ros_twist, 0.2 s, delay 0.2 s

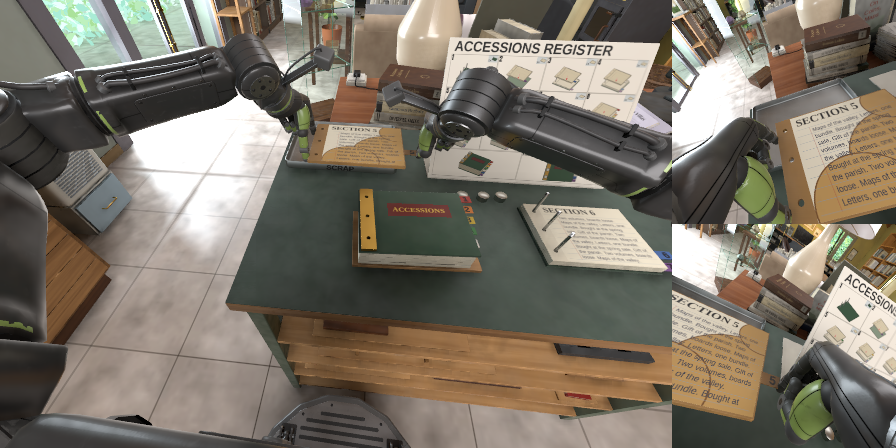R 592 -107 108, 18 10 -98, 97 -19 16, 0, tips 21 44 80, 16 56 127, 6 44 75, -10 40 66, -20 34 61. L 612 119 111, 3 -32 -95, -99 -16 2, 56, tips -4 -1 121, 11 -101 124, 6 -44 71, -10 -40 63, -21 -39 57. Base. Head 7 49. Camera 101 10 435, 65 8 -75, 12 -99 0

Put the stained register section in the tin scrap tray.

right_twist: {linear: {x: 0.140, y: 0.061, z: -0.053}, angular: {x: 0.01, y: 0.01, z: -0.03}}
right_gripper: {position: 0.000}
right_thumb: {thumb_x: 0.000, thumb_y: 0.000, thumb_z: 0.000}
right_index: {index_x: 0.000, index_y: 0.000, index_z: 0.000}
right_middle: {middle_x: 0.000, middle_y: 0.000, middle_z: 0.000}
right_ring: {ring_x: 0.000, ring_y: 0.000, ring_z: 0.000}
right_little: {little_x: 0.000, little_y: 0.000, little_z: 0.000}
left_twist: {linear: {x: 0.142, y: 0.059, z: -0.050}, angular: {x: 0.00, y: 0.00, z: 0.00}}
left_gripper: {position: 0.053}
left_thumb: {thumb_x: 0.000, thumb_y: 0.000, thumb_z: 0.000}
left_index: {index_x: 0.000, index_y: 0.000, index_z: 0.000}
left_middle: {middle_x: 0.000, middle_y: 0.000, middle_z: 0.000}
left_ring: {ring_x: 0.000, ring_y: 0.000, ring_z: 0.000}
left_little: {little_x: 0.000, little_y: 0.000, little_z: 0.000}
cmd_vel: {linear: {x: 0.000, y: 0.000}, angular: {z: 0.00}}
head: {pan: 0.00, tilt: 0.00}
